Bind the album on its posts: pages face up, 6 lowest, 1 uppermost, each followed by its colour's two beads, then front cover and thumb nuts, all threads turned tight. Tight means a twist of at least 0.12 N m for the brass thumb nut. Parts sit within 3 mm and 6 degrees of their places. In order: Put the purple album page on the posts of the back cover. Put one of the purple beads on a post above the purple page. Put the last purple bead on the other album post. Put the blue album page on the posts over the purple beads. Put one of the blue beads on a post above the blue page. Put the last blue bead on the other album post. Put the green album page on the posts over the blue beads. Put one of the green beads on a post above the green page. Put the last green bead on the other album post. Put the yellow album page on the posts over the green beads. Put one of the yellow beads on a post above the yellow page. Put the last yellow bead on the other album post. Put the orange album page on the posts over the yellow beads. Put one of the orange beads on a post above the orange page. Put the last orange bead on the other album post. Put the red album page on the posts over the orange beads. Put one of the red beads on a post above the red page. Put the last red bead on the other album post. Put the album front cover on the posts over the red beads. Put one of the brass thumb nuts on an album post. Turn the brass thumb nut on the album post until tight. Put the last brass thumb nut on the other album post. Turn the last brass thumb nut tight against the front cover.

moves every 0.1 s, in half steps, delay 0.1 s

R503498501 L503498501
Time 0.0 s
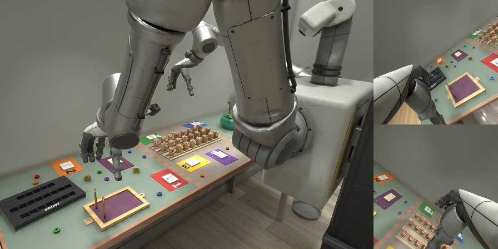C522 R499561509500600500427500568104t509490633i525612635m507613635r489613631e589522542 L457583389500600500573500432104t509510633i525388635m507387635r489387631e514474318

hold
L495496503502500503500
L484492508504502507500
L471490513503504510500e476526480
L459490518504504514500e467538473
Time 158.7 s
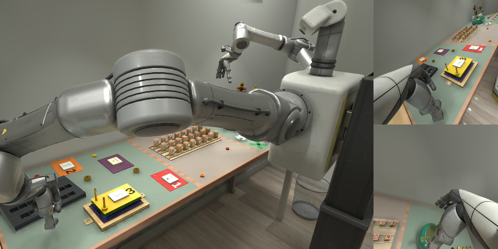C522 R556561585500600501469499595104t509490633i525612635m507613635r489613631e650521579 L428612373523597507529500404014t516470623i518428623m507453580r489457571e495520334

hold
hold
hold
hold
hold
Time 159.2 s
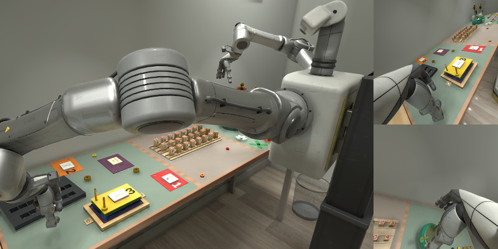C522 R556561586500600500468500595104t509490633i525612635m507613635r489613631e650521579 L429612374523597507529500404014t516470623i518428623m507453580r489457571e495521333

hold
L501498518500498500500t500501499
L495502535500496500500i500499500
L490508557500494500500t500501500
L486508578501490502500
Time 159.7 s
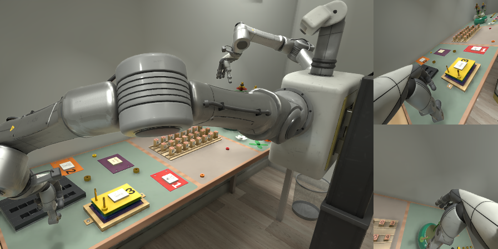C522 R556561586500600500468500595104t509490633i525612635m507613635r489613631e650521579 L428613379523597507531499405015t516471622i518427623m507453580r489457571e495522333

L485510593501488502500
L484510598501488502500
L482510603501488502500
L482512603499488503500
L482512603499486503500
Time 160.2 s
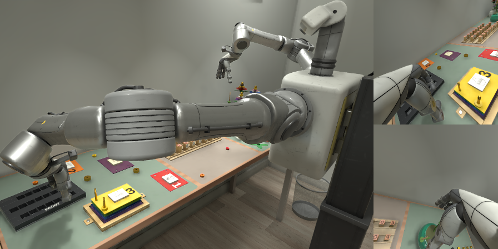C522 R556561586500600500468500595104t509490633i525612635m507613635r489613631e650521579 L423616405523597509541499409016t516472622i518427623m507453580r489457571e490533335

L482512603501486502500
L482512603501488502500
L481512602501488502500
L481512602501486502500e464542554
L483512601501486502500e464540561
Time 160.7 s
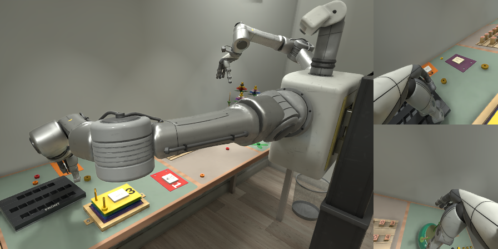C522 R556561586500600500468500595104t509490633i525612635m507613635r489613631e650521579 L417621433522597512551499414016t516472622i518427623m507453580r489457571e480547345

L482512603499488503500e467544566
L482512603499488503500e468542572
L483514601501486502500
L483514601501486502500
L481514602499488503500
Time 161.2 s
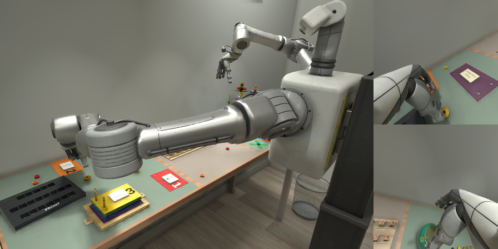C522 R556561586500600500468500595104t509490633i525612635m507613635r489613631e650521579 L411625462520597514561499421016t516472622i518427623m507453580r489457571e471558364

L481514602500488504500
L482514599499486503500
L483514596501486502500
L484516584501490502500
L488516565499492503500
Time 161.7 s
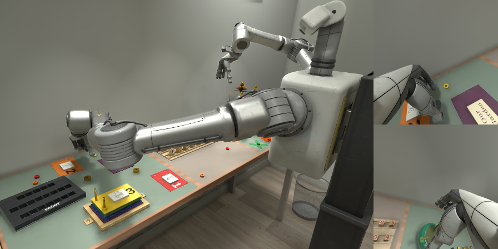C522 R556561586500600500468500595104t509490633i525612635m507613635r489613631e650521579 L406629489518597517570499428016t516472622i518427623m507453580r489457571e466568389

L493514544499492503500
L497512523
L498508508
L499506503
R501498497
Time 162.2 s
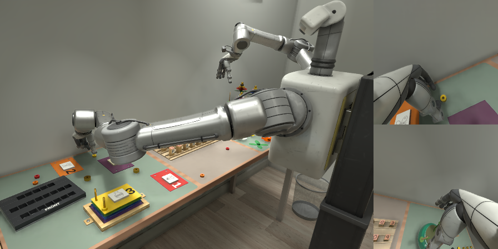C522 R556561586500600500468500595104t509490633i525612635m507613635r489613631e650521579 L404632498517597517573500431016t516472622i518427623m507453580r489457571e467571401

hold
hold
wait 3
L502498496
L501498495
L501498497
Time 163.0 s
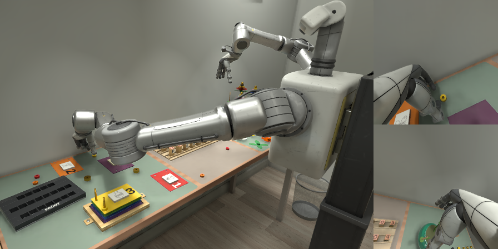C522 R556561586500600500468500595104t509490633i525612635m507613635r489613631e650521579 L404633498517597517573500431016t516472622i518427623m507453580r489457571e467572401

L502498499
hold
Lt500498500i500501500
L505502501t500499500
L509508507t500496499i500504499m500500499r500500499
L512512509t500498500i500502500m499500500r500500501
L512514509t500497500i500502500r500500501
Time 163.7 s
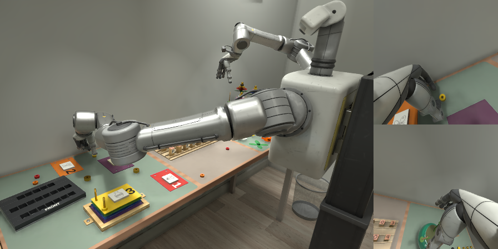C522 R556561586500600500468500595104t509490633i525612635m507613635r489613631e650521579 L404634499517597517573500431013t516470622i518428623m507453580r489457571e467573402

L510514506t500495499i500505499m500500498r500500498
L506512503t500499500i500501500m501500500r500500499
L505508501t500502500m500500501r500500501
L504504500r500500502
Lr500500501
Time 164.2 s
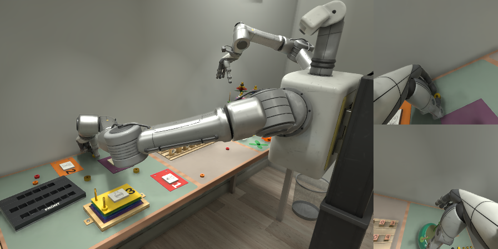C522 R556561586500600500468500595104t509490633i525612635m507613635r489613631e650521579 L406638500517597517573500431009t517467622i518431623m507454579r489457571e468575403

L502500499
Le501498509
hold
hold
Lt500499500i500501500
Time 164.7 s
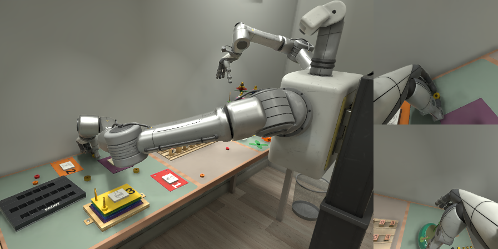C522 R556561586500600500468500595104t509490633i525612635m507613635r489613631e650521579 L406638501517597517573500431011t517469622i518430623m506454580r489457572e468575403

L502496499t501496500i501504500
hold
Lt501496500i500504500
L504496500t501496500i500504500
Lt501496500i500504500
Lt500496500i500505500
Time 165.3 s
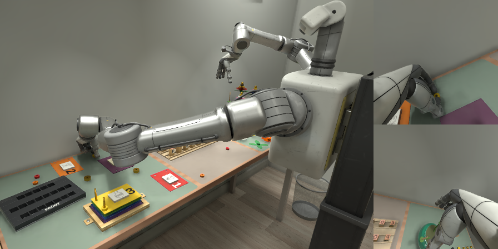C522 R556561586500600500468500595104t509490633i525612635m507613635r489613631e650521579 L406638501517597517573500431004t517464622i519434624m506454580r489457572e468574403

L501498497t500501500i500501500
Lt500498499i500503498m500499499r500500498
Lm500500497r500500497
L502496499t500496499i500503498m500500496r500500497
L502486499r500500497
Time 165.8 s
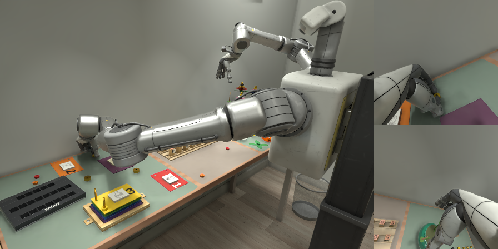C522 R556561586500600500468500595104t509490633i525612635m507613635r489613631e650521579 L406638501517597517573500431002t517463622i519436624m507453579r489457571e468574403

L504476495m500500497r500499497
L509464483501504502500
L515456466501508502500
L523458437502512499500m500499499r500500499
L532464416501514497500e500466414
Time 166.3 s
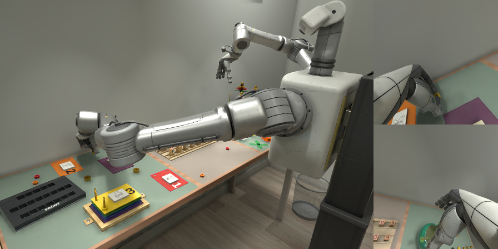C522 R556561586500600500468500595104t509490633i525612635m507613635r489613631e650521579 L407631497516597517571501429002t518462622i519436623m507453574r489456566e467571397

L536472404499516498500e507462405
L538478399499516498500e512464407
L538480399501516497500e517464411
L537480401501518497500
L537478401499518498500
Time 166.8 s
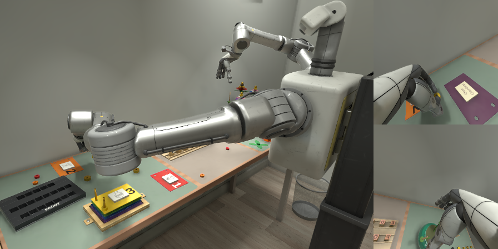C522 R556561586500600500468500595104t509490633i525612635m507613635r489613631e650521579 L416624475518597515561501421002t518462622i519436623m507452574r489456565e469561370

L538478399499516498500
L539478400501516497500
L539480400501518497500
L539480400499518498500
L537478401499516498500
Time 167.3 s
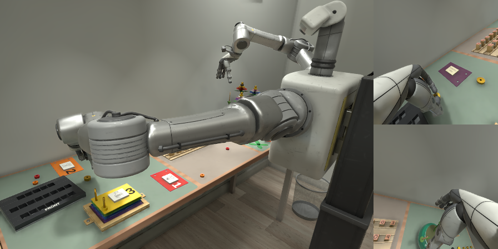C522 R556561586500600500468500595104t509490633i525612635m507613635r489613631e650521579 L425619448520597513548501413002t518462622i519436623m507452574r489456565e478547348

L537480401499516498500
L535480402499516498500
L533484415501514497500
L527488431501512497500
L520492451499510498500
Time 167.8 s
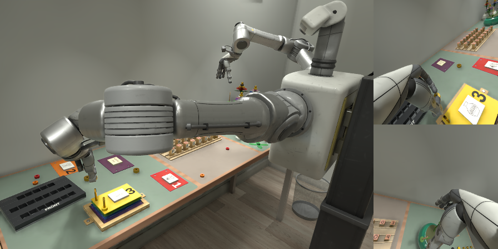C522 R556561586500600500468500595104t509490633i525612635m507613635r489613631e650521579 L436614420522597509534501406002t518462622i519436623m507452574r489456565e490530336

L512496470499506498500
L506500483
L504500491
L504500495
hold
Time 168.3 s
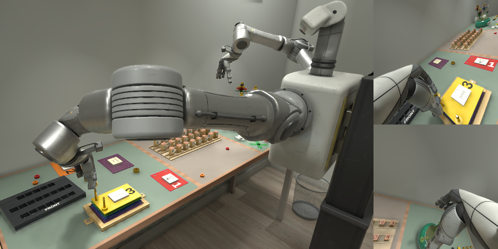C522 R556561586500600500468500595104t509490633i525612635m507613635r489613631e650521579 L438613412523597508530501404002t518462622i519436623m507452574r489456565e493525335

hold
hold
L503498501
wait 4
L504498500
hold
hold
hold
L503502501497500499500
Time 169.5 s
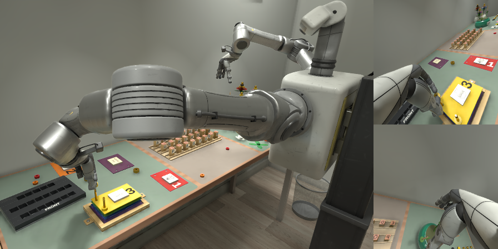C522 R556561586500600500468500595104t509490633i525612635m507613635r489613631e650521579 L439613412523597508530501404002t518462622i519436623m507452574r489456565e493525335

L501506502495500499500
L501508502495500499500
L502506499
L503504498
L502502499
